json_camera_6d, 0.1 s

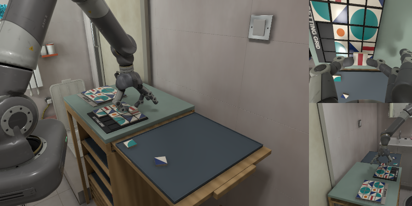R -102 24 1025, 8 90 43, 80 -32 51, 32, tips 0 -29 158, 30 113 166, 0 26 160, -30 113 166. Base. Camera 1341, -3 -91 -41
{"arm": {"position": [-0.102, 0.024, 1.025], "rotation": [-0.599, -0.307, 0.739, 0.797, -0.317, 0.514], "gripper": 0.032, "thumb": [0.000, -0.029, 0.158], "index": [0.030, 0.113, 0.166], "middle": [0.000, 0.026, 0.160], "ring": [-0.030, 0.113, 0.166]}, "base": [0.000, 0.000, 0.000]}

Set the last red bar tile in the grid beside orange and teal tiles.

{"arm": {"position": [-0.155, 0.027, 1.023], "rotation": [-0.586, -0.313, 0.747, 0.807, -0.310, 0.503], "gripper": 0.017, "thumb": [0.000, -0.027, 0.157], "index": [0.030, 0.113, 0.166], "middle": [0.000, 0.023, 0.159], "ring": [-0.030, 0.113, 0.166]}, "base": [0.000, 0.000, 0.000]}
